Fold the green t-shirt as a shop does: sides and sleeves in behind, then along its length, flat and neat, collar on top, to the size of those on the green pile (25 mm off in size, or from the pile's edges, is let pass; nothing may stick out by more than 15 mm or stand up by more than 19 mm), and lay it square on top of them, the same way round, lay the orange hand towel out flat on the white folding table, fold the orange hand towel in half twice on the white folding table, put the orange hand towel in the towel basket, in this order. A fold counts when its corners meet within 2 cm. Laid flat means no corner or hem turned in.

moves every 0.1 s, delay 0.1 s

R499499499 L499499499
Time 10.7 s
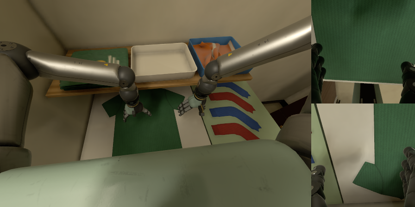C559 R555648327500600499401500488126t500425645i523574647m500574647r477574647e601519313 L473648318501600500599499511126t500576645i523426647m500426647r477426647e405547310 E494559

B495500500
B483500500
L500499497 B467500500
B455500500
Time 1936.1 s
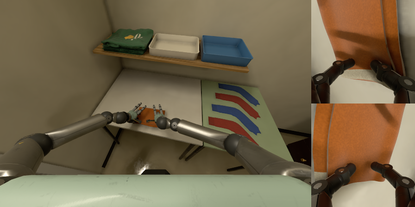C553 R504691356490581558488441580024t500479644i523603629m500521647r477603629e587618283 L465690362533579552457562434025t500521645i523400631m500478646r477398629e386604277 E500553

R499499489 L498500490t500504501
R498499489 L498500490
R497500487t500497501 L498500489t500504502
R498500486t500496501 L498500488
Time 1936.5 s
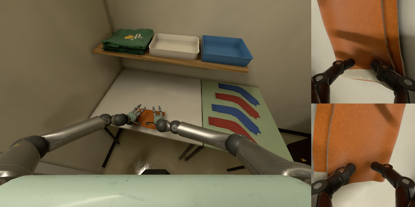C553 R503691351490581558488441580024t500478645i523603629m500521647r477603629e588618283 L463690358533579552457562434025t500521645i523400631m500478646r477398629e384604274 E500553

R498500486 L498500488t500504501
R497500486 L498500488t500505501
R497500487 L498500488
R498500487 L498500488
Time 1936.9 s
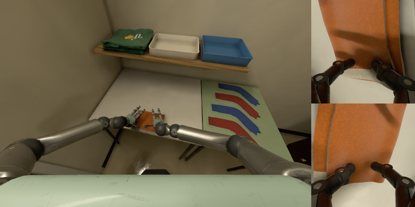C553 R502691346490581558488441580025t500478645i523603629m500521647r477603629e589618282 L463690353534579552457562434026t500522645i523400631m500478646r477398629e381603271 E500553

R498500487t500496501 L498500488
R498500487 L498500488e496497497
R498500488 L498500488e496497497
R498500488 L498501489t500505501e496498496
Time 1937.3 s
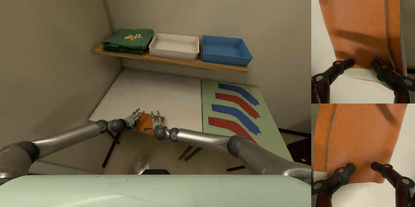C553 R501691340490581558488441580025t500478645i523603629m500521647r477603629e589618282 L462690349534579552457562434026t500522645i523400631m500478646r477398629e379602269 E500553

R498500488 L498501490
R498500489 L499500490
R498500490 L499501490
R498500490 L498501491
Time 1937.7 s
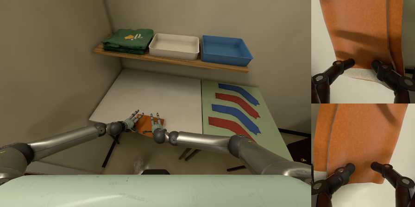C553 R500691336490581558488441580025t500478645i523603629m500521647r477603629e589618282 L461690345534579552457562434026t500523645i523400631m500478646r477398629e378601268 E500553

R499500491 L498500492
R500500494t500496501 L499500494
hold
L501501499t500504500
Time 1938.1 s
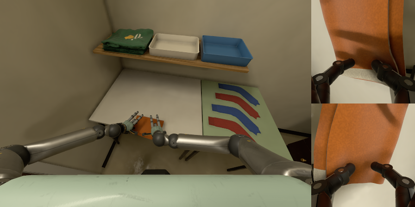C553 R499691333490581558488441580025t500477645i523603629m500521647r477603629e589617283 L460690342534579552457562434027t500523645i523400631m500478646r477398629e376601266 E500553

hold
R500499499t500494501m500502500 L501499499t500507500m500498500
R501494498t500490501m500505500 L500494499t500511500m500495500
R501488497t500486500m500509500 L499490498t500515500m500491500
R501488496501499500500t500482500m500511500 L499489498t500518500m500489501
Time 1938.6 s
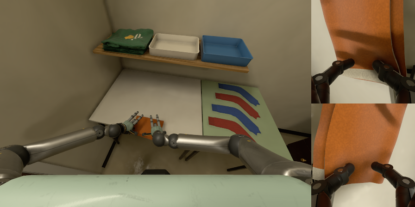C553 R499690333490581558488441580029t500475645i523603629m500522647r477603629e590617282 L460689342533579552457562434031t500526645i523400631m500477646r477398629e376600266 E500553

R501492495502499500500t500481499m500512500 L499491497t500519499m500489500
R501496495504498501500t500492500 L499494496502500499500t500516499m500492500
R501498494505497501500t500499500 L498498496504501497500t500504500
R501498493506497501500t500504500 L496499494504502497500t500495501
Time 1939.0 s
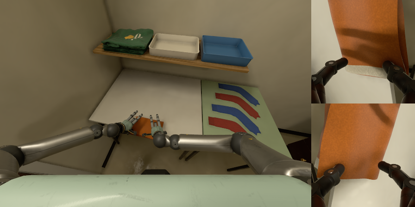C553 R500686331488579561486438577060t500457645i523603629m500535647r477603629e592612287 L459686341534577553458563435064t500546644i523400631m500464647r477398629e373598263 E500553

R501499492506498502500e493480526 L496499493504502497500t500492501
R501499491506498502500e489480526 L496499492504502497500
R502499490506497501500e485482524 L495499491505502497500
R501500489506497501500e479484523 L495499490505502496500
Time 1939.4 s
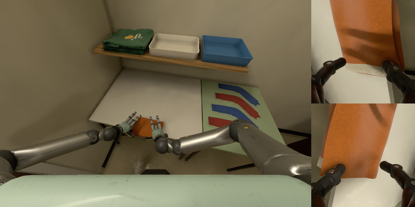C553 R500686328485573566485432572058t500461645i523603629m500536647r477603629e589606296 L457686338539573556459568440060t500541645i523400631m500463646r477398629e371597260 E500553

R502500489507497501500e473485522 L495500489505502496500
R503500489507497501500e469490517 L494499490505502497500
R503500489507497502500e470498509 L494500489505502497500
R501501488506496502500e485517491 L494500489505502496500
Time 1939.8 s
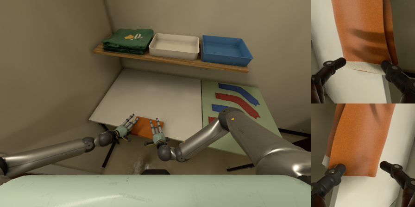C553 R501686323479565573483424563058t500461645i523603629m500536647r477603629e575599306 L455685334545566560461575447058t500539645i523400631m500463646r477398629e369595254 E500553

R503500487507497502500e501533474 L494501489505502496500
R506501487507497502500e505530473 L493501489505502496500
R506503487507496502500e504521479 L492503489505502496500
R504506487507495502500e506519479 L492507489505502497500
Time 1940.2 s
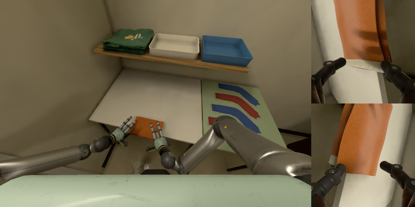C553 R501686319474559577482419556058t500461645i523603629m500536647r477603629e575608299 L452686330550560563464580453058t500539645i523400631m500463646r477398629e367594251 E500553

R503508486506495502500e511519476 L492509489505502497500
R504508486506496502500e513517476 L493510489505501496500
R505509487506496502500e512515477 L494509491505501496500
R504510489505496502500e509511482 L496509493504501497500
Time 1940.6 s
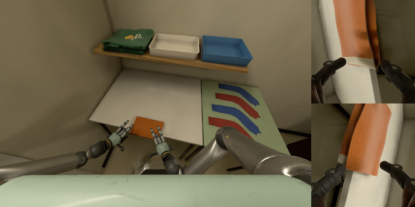C553 R503690313466550580481413546058t500461645i523603629m500536647r477603629e580618287 L448690325555551566468586461058t500539645i523400631m500463646r477398629e368596247 E500553

R504511492504496502500e507508486 L496509495503501498500
R503511494e505506488 L497510496502501498500
R503511494e504506488 L498510497
R503512494e505507486 L498511497
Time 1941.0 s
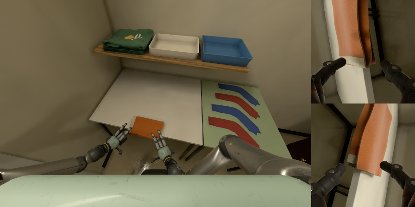C553 R504695310462545581481411541058t500461645i523603629m500536647r477603629e583621281 L446694324558546567470589465058t500539645i523400631m500463646r477398629e370599247 E500553

R503513496e506508484 L499511497
R503514496e506508484 L500511497501500500500
R503514497e505507485 L500510498
R503508498e503504490 L500506499
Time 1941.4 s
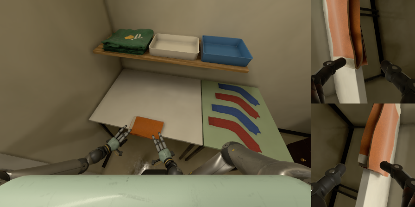C553 R505700309462545581481411541058t500461645i523603629m500536647r477603629e585624274 L445699323558546567470589465058t500539645i523400631m500463646r477398629e372603247 E500553

R501502499
L500500499
hold
hold
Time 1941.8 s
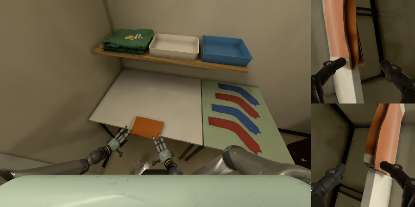C553 R505702308462546580481411541058t500461645i523603629m500536647r477603629e585625273 L445701323558546567470589465058t500539645i523400631m500463646r477398629e372603247 E500553

hold
L501499500
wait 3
R500500503t500497500m500504500 L503500503t500503500m500496500
R499500508t500493500m500507500e503500499 L505501507t500506500m500493500
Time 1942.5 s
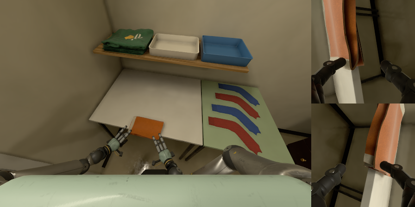C553 R505702308462546580481411541058t500461645i523603629m500536647r477603629e585625273 L445701323558546567470589465058t500539645i523400631m500463646r477398629e372603247 E500553

R498499511m500507500e504500498 L506501508t500506500
R498499510e504499499 L507500508
R498499511e503499500 L508499509
R498500512e503499500 L508499511
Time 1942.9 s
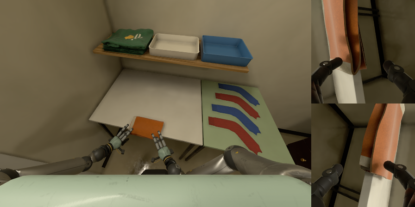C553 R504702313462546580481411541070t500455645i523603629m500543647r477603629e586625273 L448701327558546567470589465070t500544645i523400631m500457646r477398629e374605248 E500553

R498500514e503499499 L508499511
R497499514 L508499511
R497499513 L508499510
R497499513 L508499510
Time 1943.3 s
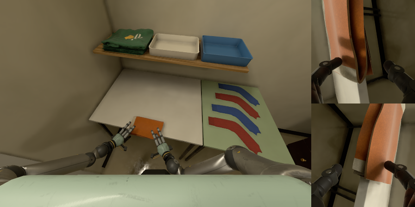C553 R502702319462546580481411541071t500455645i523603629m500544647r477603629e587624273 L451701332558546567470589465071t500545645i523400631m500457646r477398629e376607251 E500553

R498499512 L508499510
R498499511 L507499509
R498499510 L506499508
R498499509 L506499507
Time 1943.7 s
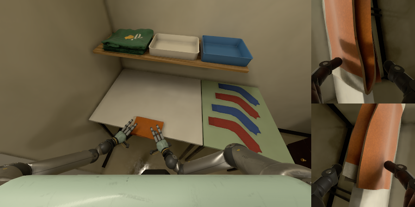C553 R501702325462545581481411541071t500455645i523603629m500544647r477603629e586623275 L454701336558546567470589465071t500545645i523400631m500457646r477398629e378608253 E500553

R499499505
L502499500
hold
hold
hold
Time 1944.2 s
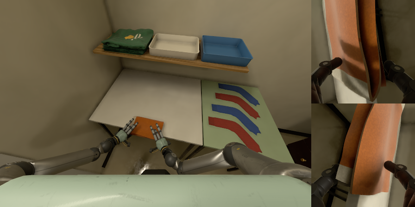C553 R500702327462546580481411541071t500455645i523603629m500544647r477603629e586623276 L455701338558546567470589465071t500545645i523400631m500457646r477398629e379609254 E500553

R501499499t500502500m500498500 Lt500498500i500497498m500502500
R501498498t500505500m500495500 L500498498t500495500m500505500
L500497497
R501498498t500505500m500495500 L500497497t500495500m500505500
R501497498t500505500m500495500 L500497498t500495500m500505500
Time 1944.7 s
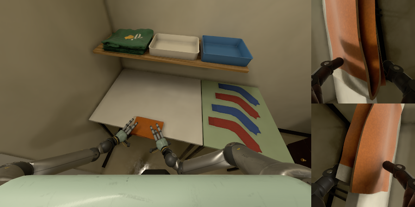C553 R501702326462546580481411541064t500458645i523603629m500540647r477603629e586623276 L455701337558546567470589465063t500541645i523398630m500460646r477398629e379609254 E500553

R501497498t500505500m500495500 L500497498t500495500m500505500
R501497498t500505500m500495500 L500497498t500495500m500505500
R501497498t500505500m500495500 Lt500495500m500505500
R501497498t500505500m500495500 L500497498t500495500m500505500
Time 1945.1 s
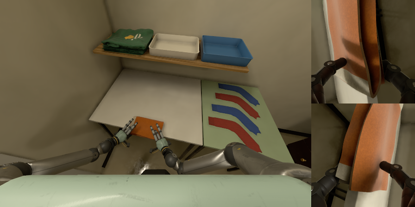C553 R501701326462546580481411541055t500462645i523603629m500535647r477603629e587623276 L455700337558546567470589465055t500537645i523398629m500465647r477398629e378608254 E500553

R501498498t500505500m500495500 L500497498t500495500m500505500
R501498498t500505500m500495500 L499497498t500495500m500505500
R501498497t500505500m500494500 L499497498t500495500m500505500
R501497497t500505500m500494500 L500497498t500495500m500505500
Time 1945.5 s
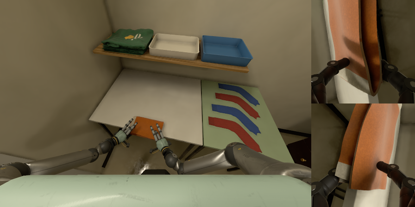C553 R501700326462545580481411541045t500467645i523603629m500530647r477603629e587623276 L454699336558546567470589465045t500532645i523397629m500470647r477398629e377607253 E500553

Rt500506500m500494500 L500497498t500494500m500505500
R501497498t500506500m500494500 Lt500494500m500505500
R501497498t500506500m500494500 L500497498t500494500m500505500
R501497498t500506500m500494500 L500497498t500494500m500505500
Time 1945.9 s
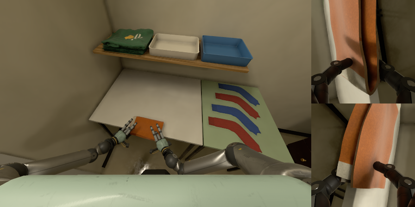C553 R501699325462546580481411541033t500473645i523603629m500524647r477603629e588622275 L454698336558546567470589465034t500527645i523397629m500475647r477398629e377607253 E500553

Rt500506500m500494500 L500497498t500494500m500506500
R501498498t500506500m500493500 L500497498t500494500m500506500
R501497498t500506500m500493499e500498504 L499497498t500494500m500506500
R501497497t500506500m500493499 L499498498t500494499m500507499
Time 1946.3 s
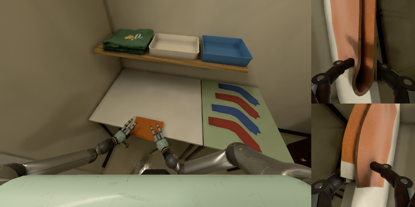C553 R501698324462546580481411541020t500480645i523603629m500518648r477603629e588622276 L454697335558546567470589465023t500521646i523397629m500480647r477398629e376606252 E500553

R501497498t500506500m500492499 L499498498t500493499m500507499
Rt500506499 L500497498t500493499m500508499
R501498498t500506500m500492499 L500497498
Rt500506499m500491498 Lt500494500m500503499
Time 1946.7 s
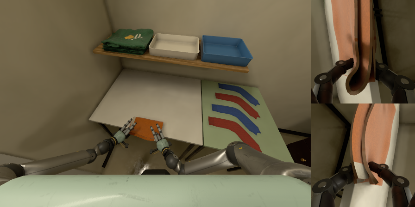C553 R501697324462545580481411541012t500485645i523603629m500515648r477603629e588622276 L454696335558546567470589465016t500516646i523397629m500482648r477398629e375605252 E500553

Rt500506499m500496498 Lt500496499
Rt500503499m500493498 Lt500486494i500503502m500523490r500501502
Rt500514494i500497503m500475488r500497503 Lt500475486i500506505m500541477r500503503
Rt500525486i500494505m500458474r500494505 Lt500467479i500506505m500550464r500506505
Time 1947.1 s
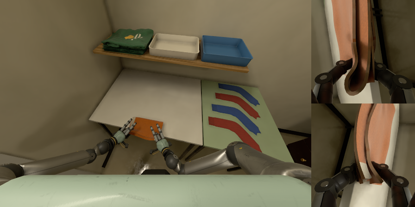C553 R501697324462545580481411541011t500487646i523603629m500515649r477603629e589622276 L453696335558546567470589465011t500514645i523399630m500484647r477398629e375605252 E500553

Rt500533478i500494505m500449460r500494505 Li500506505m500547466r500506505
Rt500532479i500494505m500451461r500494505 Li500506505r500506505
R502500499t500531480i500494505m500451462r500494505 Li500507505m500545467r500506505
Ri500494505r500494505 Li500507504r500507505
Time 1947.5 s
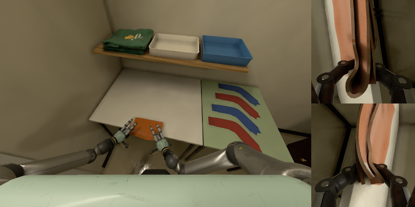C553 R501697324462545581481411541005t500489644i523596635m500512647r477596635e588622276 L454696335558545568470589466008t500512644i523407637m500487646r477405636e375605252 E500553

Ri500493505r500493505 Li500507504r500507504
R502499499 Li500507504r500507504
R502492500 L500492500i500507504r500507504
R502483501499501499500i500498501r500498501 L500482501i500507504r500507504e492488503
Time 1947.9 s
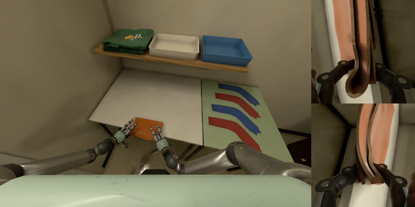C553 R501697324462545580481411541005t500490644i523589640m500512648r477589640e589622276 L454696335558545567470589466008t500512644i523414641m500487646r477413640e375605252 E500553

R502476503499502499500i500497501r500498501 L501476503i500506503r500507504e489485504
R502474504i500497502r500497502 L501475504499500501500t500470481i500505502r500506503
R502474506500502500500i500496502r500496502 L502474505
R502473507499502500500i500495503e506490508 L503472507
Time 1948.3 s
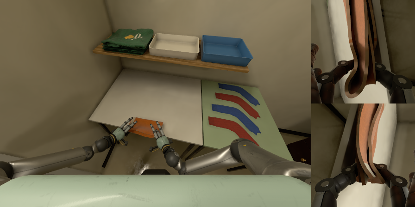C553 R502687325464547581481412542005t500490644i523586641m500512648r477587641e592619278 L454686336558547567470589465007t500512644i523422645m500487646r477420644e371600253 E500553

R503473508499502500500i500498501r500499501e508488511 L504473508499499501500r500502501
R505473510499501499500i500498501r500498501e510487511 L505472510498498502500
R506473513498501499500e513485511 L506472512
R508472516498501499500r500501499e515481511 L507471514499498501500
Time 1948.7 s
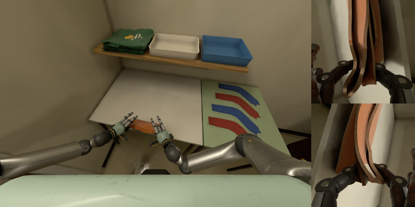C553 R503675330466549580481413545005t500490644i523583643m500512648r477584643e596614282 L456675340556549567469587462007t500512644i523423645m500487646r477422645e368594254 E500553

R510472518498501499500i500498500r500500499e516479511 L509472515498498502500
R511472520498501499500r500499500e518478510 L510472517498498502500
R511473521498501499500i500498501r500497501e518477509 L510473517498498502500
R511474520498501500500i500497501r500495502e519476508 L510473517498498502500m500545468
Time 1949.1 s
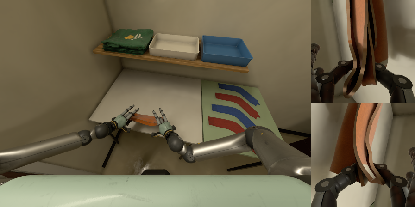C553 R507663339468552579480415548005t500490644i523580644m500512647r477582643e604604288 L460662348552552567468585459007t500512644i523423645m500487645r477422645e367590259 E500553

R511475518498500500500 L510474516499497501500
R511476517 L510477514499497501500
R511477517499499499500 L509477514499497501500
R510479517 L509479514499497501500
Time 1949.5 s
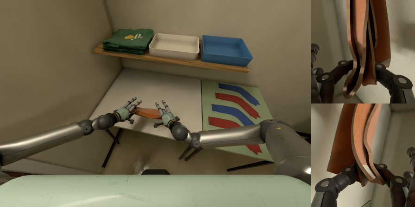C553 R511652348468554578479416550005t500490644i523577645m500512647r477578645e612594289 L464651355549554569469584456007t500512644i523423645m500487645r477422645e368589264 E500553

R510481516498499500500 L509481513499498501500
R510482515 L509481513499498501500
R510483515499499500500e510483501 L509483512499498501500
R510485515 L508484511499498500500
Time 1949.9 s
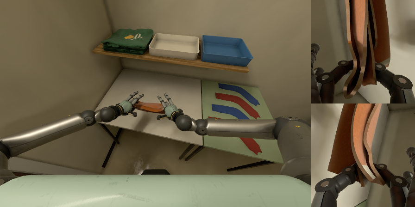C553 R515645354468555577478417551005t500490644i523577645m500512647r477578645e616589288 L467645361546555569469583454007t500512644i523423645m500487645r477422645e370589268 E500553

R507490509 L505489507499498500500
R503496502499500500500 L502495502
hold
hold
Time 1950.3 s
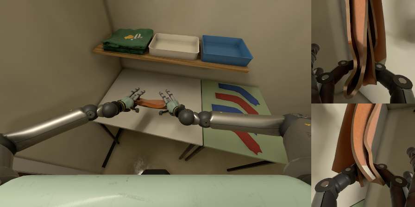C553 R517642358467556576478417551005t500490644i523577645m500512647r477578645e619584288 L469641363545556570470583453007t500512644i523423645m500487645r477422645e372590271 E500553

hold
R501498499 L499497499e500495502
R501491499e499491501 L499491499e500489502
R501483499e499483501 L500483499e500483501
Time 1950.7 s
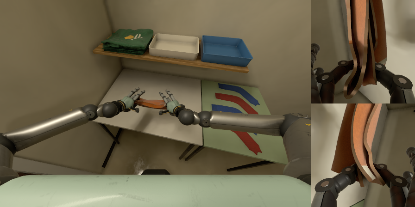C553 R517642358467556576478417551005t500490644i523577645m500512647r477578645e619584288 L469641363545556570470583453007t500512644i523423645m500487645r477422645e372589272 E500553

R501477498e500479501 L500477498e500479501
R501474498e500478501 L499473498e500478501
R500476499e500479501 L499476498e500479501
R500479499e499480501 L499479499e501480501
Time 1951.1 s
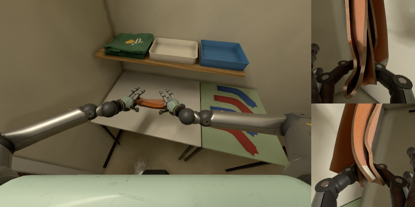C553 R517640358467556576478417551005t500490644i523577645m500512647r477578645e619585289 L469639363545556570470583453007t500512644i523423645m500487645r477422645e371590272 E500553

R501479499e500479500 L499479500e501479501
R501479498e500479500 L500478499e501479501
R501479498e499479501 L500479498e501479501
R501479498e499479501 L499479498e501479501
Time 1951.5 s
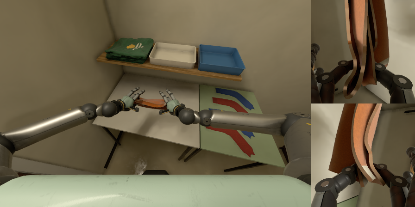C553 R517640358467556576478417551005t500490644i523577645m500512647r477578645e619585288 L469640363545556570470583453007t500512644i523423645m500487645r477422645e371590272 E500553

R500482498e499481501 L499481499e501480501
R500489498e498485500 L499488499e502485500
hold
L500500499
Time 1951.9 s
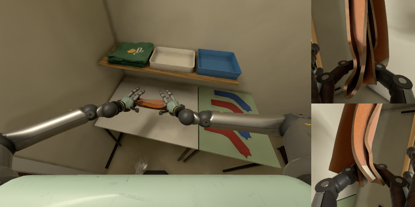C553 R517642358467556576478417551005t500490644i523577645m500512647r477578645e619585289 L469642364545556570470583453007t500512644i523423645m500487645r477422645e372589272 E500553

hold
R501499499
hold
hold
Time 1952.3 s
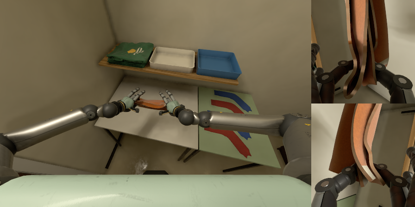C553 R517642358467556576478417551005t500490644i523577645m500512647r477578645e619585288 L469642363545556570470583453007t500512644i523423645m500487645r477422645e372589271 E500553

R502492504501500500500 L501491503501500500500
R504484510502499500500 L503484509502499499500
R506480513502499501500 L504480512502499499500
R506480514502499501500 L504480512502499499500
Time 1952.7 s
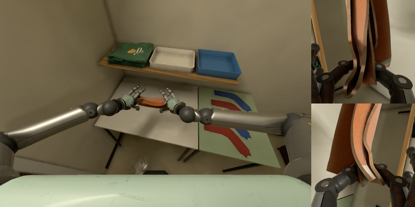C553 R518638361466554577478416550005t500490644i523577645m500512647r477578645e620583289 L470638366545554571471584454007t500512644i523423645m500487645r477422645e372589273 E500553

R505479514502499501500 L504478511502499499500
R505477514503499501500 L504477511502499499500
R505475514503499501500 L504475512503498498500
R505475515503499501500e503486504 L505475512503498498500
